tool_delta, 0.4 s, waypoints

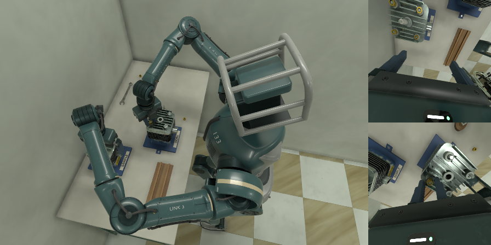R -141 822 535, 0 100 0, 79 0 61, 25. L -279 739 363, 0 100 0, 98 1 -21, 110. Base. Camera 1016, 1 84 54, 100 -1 0

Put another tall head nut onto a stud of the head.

R501505476500500485500 L500500500 B500500500
